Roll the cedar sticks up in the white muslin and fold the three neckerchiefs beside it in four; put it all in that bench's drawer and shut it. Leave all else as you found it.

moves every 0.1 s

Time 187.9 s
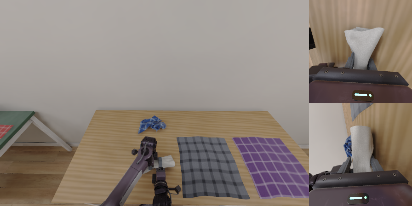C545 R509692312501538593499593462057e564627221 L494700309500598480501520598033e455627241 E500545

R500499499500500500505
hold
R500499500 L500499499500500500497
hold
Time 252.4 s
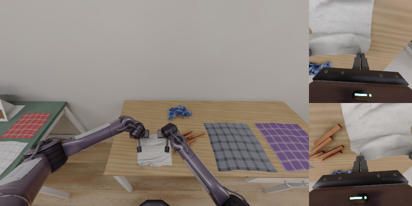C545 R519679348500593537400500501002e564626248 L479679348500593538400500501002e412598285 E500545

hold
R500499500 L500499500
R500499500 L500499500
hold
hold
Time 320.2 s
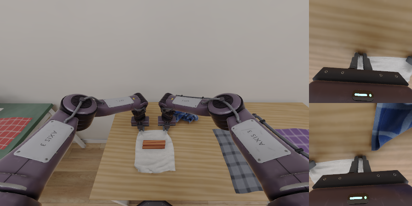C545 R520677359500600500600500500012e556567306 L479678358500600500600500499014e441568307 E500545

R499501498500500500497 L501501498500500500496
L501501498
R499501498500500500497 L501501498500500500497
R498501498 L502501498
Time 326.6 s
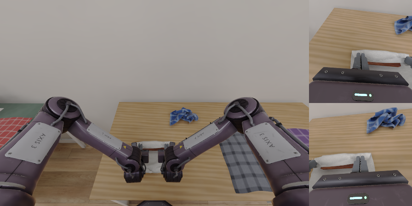C545 R518667327500559581600500500002e570570304 L479667327500559581600500499002e428569305 E500545

R500501498502500500500
R500500498 L501500498501500500500
L501500499
hold
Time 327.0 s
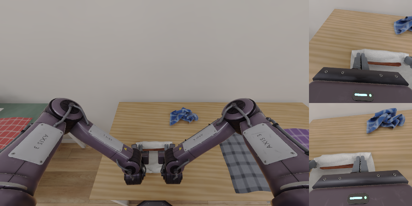C545 R519668327500557582600500500002e569571304 L480668326500557582600500499002e429570305 E500545

hold
R501499499500500500510 L498499499500500500510
R503499499500500500517 L497499499500500500517
R505500499 L496499499
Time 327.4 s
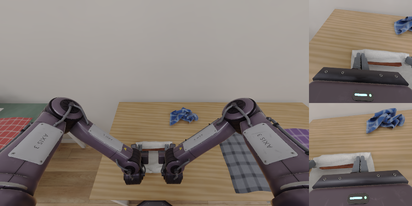C545 R519668327500558582600500500002e569570304 L479668326501558582600500500006e429569305 E500545

R505500499500500500524 L495500499500500500520
R504499499 L495500499
R503499499 L497499499
R502499499 L498499499
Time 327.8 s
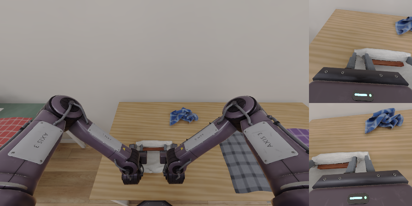C545 R521668326500558582600500500026e569569305 L477668326501557582600500499026e429568306 E500545

R501499499
hold
L500499498
R501498494499500500500 L499498494499500500500
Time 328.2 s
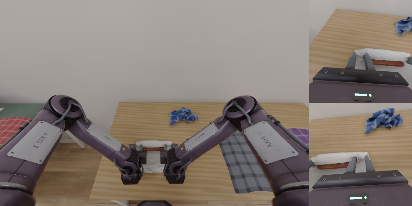C545 R521668326500558582600500500026e569568305 L477668326501558582600500499026e429567306 E500545

R502496489497500500500 L498496489497500500500
R504495485494500500500 L497495485494500500500
R505495483490500500503 L496495483490500500503
R505496485486500500500 L496496485486500500500
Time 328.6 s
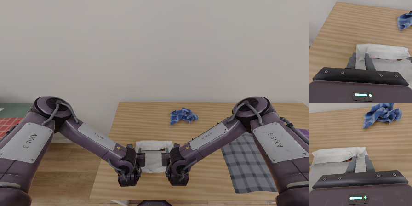C545 R523666320500568574600500500026e576568303 L475666320501567574600500499026e422567304 E500545

R505496487484500500500 L496497487484500500504
R505496488484500500500 L496496488484500500500
R506496487483500500500 L497496488483500500505
R506496487483500499500 L497496488483500500500
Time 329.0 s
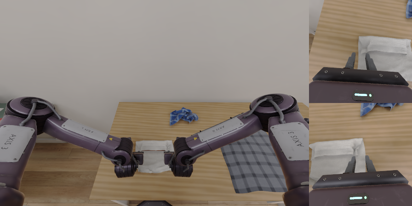C545 R526664315500584554600500500029e585563301 L473665315501584554600500499031e412564301 E500545

R505495487483500499503 L496495487483500500500e486493493
R505495487483500500500 L496495487483500500500
R506495487483500500500 L496495488483499500503
R505495487484501500500 L496495488484499500500
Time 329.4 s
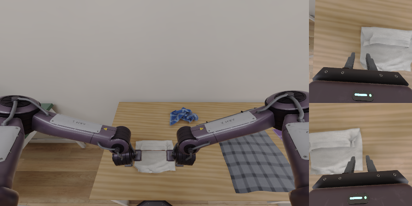C545 R528662309500595531600500500032e591558299 L472662309500595531600500500034e407561298 E500545

R504495489486500500500 L497495489486500500500
R504497492490500500500 L498496492490500500500
R502498495494500500500 L499497494494500500500
R501499497497500500500 L499499497497500500500
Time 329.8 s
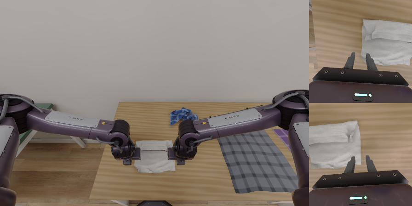C545 R529661306500598518600500500032e594556297 L471661306500598518600500500034e405559297 E500545

hold
hold
hold
R496503495498500500500 L504503496498500500500
R492508490495500500500 L509507492495500500500
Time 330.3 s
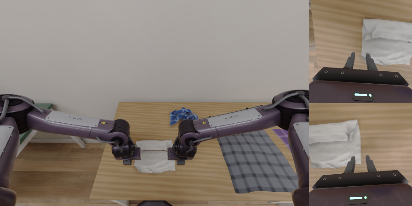C545 R529662306500599516600500500032e593557298 L471662306500599516600500500034e405559298 E500545

R486514485492500500500e481509508 L515512487492500500500
R482518481490500500500 L519515484490500500500
R485516483491500500500 L517513486491500500500
R490510488494500500500 L511508490494500500500
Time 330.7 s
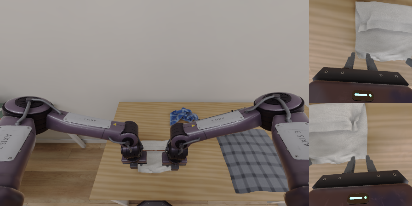C545 R522669299500600503600500500032e586562301 L478668300500600503600500500034e413564301 E500545

R495504493497500500500 L506503494
R498500497
hold
hold
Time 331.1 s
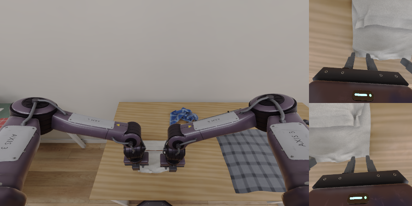C545 R521670297500600500600500500032e584563301 L480669299500600500600500500034e414565302 E500545

hold
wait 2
L500500500
hold
hold
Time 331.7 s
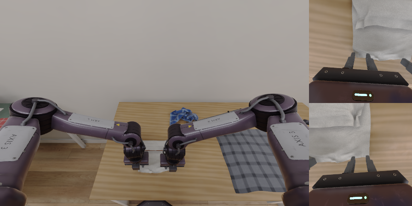C545 R521670297500600500600500500032e584563301 L480669299500600500600500500034e414565301 E500545

hold
R501503499 L499504497
R501507499 L499508496
R501510498 L500511496
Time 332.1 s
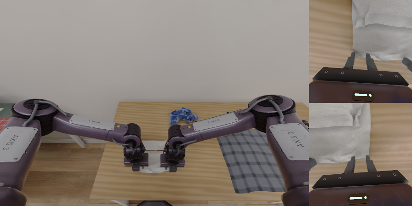C545 R521672298500600500600500500032e584564301 L479672299500600500600500500034e414567301 E500545

R501511498 L500513496
R501510499 L499512495
R501507499 L499509496
R500505499 L500506498
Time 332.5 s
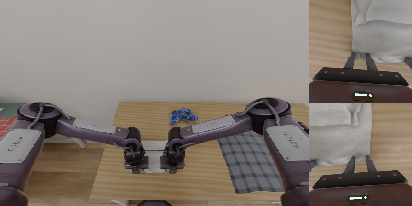C545 R521677297500600500600500500032e584567301 L479677297500600500600500500034e415570301 E500545

R500504499 L500504499500500500497
R500503499 L500503499500500500509
L500502499
hold
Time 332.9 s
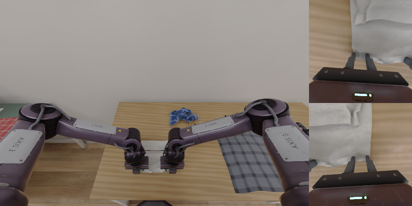C545 R521678298500600500600500500032e583568301 L479678297500600500600500500032e415571301 E500545

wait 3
R500501499500500500495 L500502499500500500495
R499501499 L501502499
hold
R499501499 L502502499
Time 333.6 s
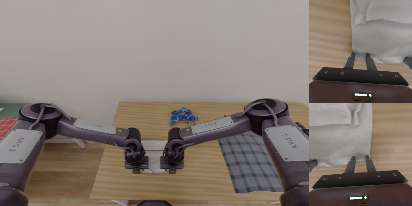C545 R521678298500600500600500500027e583568301 L480678298500600500600500500030e415571301 E500545

R499501499
R498501499500500500495 L501502499500500501495
L502502499
R499501499500500500495 L501502499500500500495
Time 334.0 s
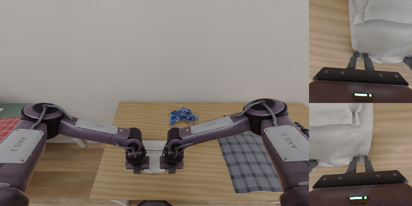C545 R520678298500600500600500500022e582568302 L480678298500600500600500500022e416571302 E500545

R498501499 L501502499
R498501499500500500495 L501502499500500500495
hold
R499501499500500500496 L500502499500500500496
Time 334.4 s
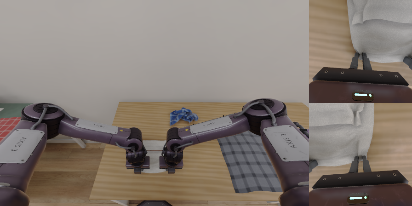C545 R520677298500600500600500500008e582568302 L481678297500600500600500499008e417571301 E500545

hold
R500501498500500500497 L500502499500500501497
hold
R500501499500500500497 L499502499500499500497
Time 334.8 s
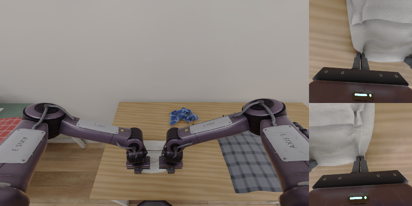C545 R519677298500600500600500500002e582568302 L481678297500600500600500499003e417571302 E500545

hold
hold
R501501498500500500505 L499502499500500501505
hold
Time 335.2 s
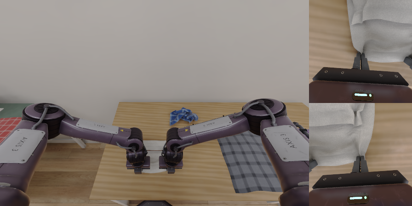C545 R519677298500600500600500500002e582568302 L481678297500600500600500500003e417571302 E500545

hold
L499502499500500500500
hold
hold
hold
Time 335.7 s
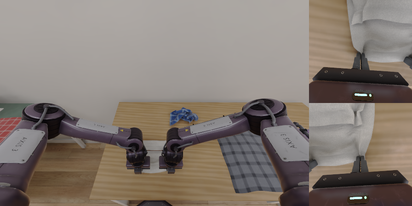C545 R519677298500600500600500500002e582568302 L481678297500600500600500500003e417571302 E500545

R501496499499500500500 L499496500499500500500
R501490500 L499490501
R500484502498500501500 L499484504499500499500
R500480504497500502500 L499480505497500498500
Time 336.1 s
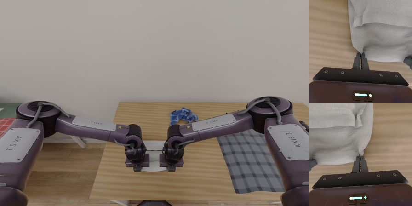C545 R519672298498600498600502500002e584566301 L481672298502600498600498500003e415569301 E500545

R500479506496500503500 L500479506496500497500
R500479507496500503500 L500479507496500497500e491485499
R500480509496501503500 L500480509496500497500
R501481510496501503500 L500481510496500497500
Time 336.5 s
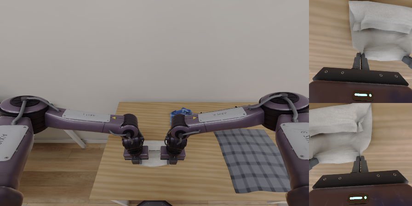C545 R519663302493599492600507499002e588560300 L481664303506599492600494500003e411563300 E500545

R500482511495500504500e506489498 L500482511495499496500
R500483513495500504500e504488499 L500483513495499496500
R500484515495501504500 L499485514495500496500
R500486516495501504500 L499486515495499496500
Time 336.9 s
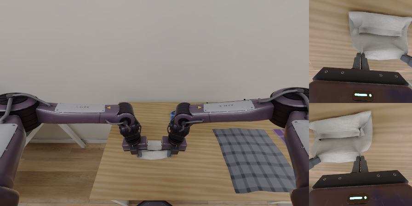C545 R520657308488598485599512498002e591555299 L481657308512598485599488501003e408559299 E500545

R500488517495500504500 L500487517495499496500
R500490517495501504500 L500489518495499496500
R500491518495501504500 L500491518495499496500
R500492519495501503500 L500492519496499496500
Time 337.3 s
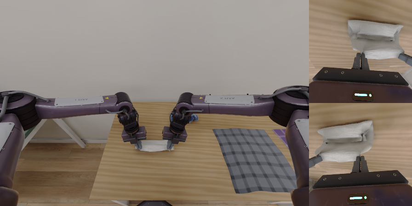C545 R520652317481595477598519495002e592554298 L481652317519595477598481504003e408557299 E500545

R500494519495501503500 L500494519496499496500
R500495519496501504500 L500495519495499496500
R500496515497501503500 L500496516496499497500
R500497511497501502500 L500496511498500498500
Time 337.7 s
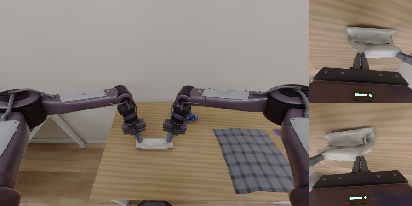C545 R520650324476593471597523493002e589554300 L481650325524593471597477507003e411557300 E500545

R500498505 L500497505499500499500
R500499500
hold
hold
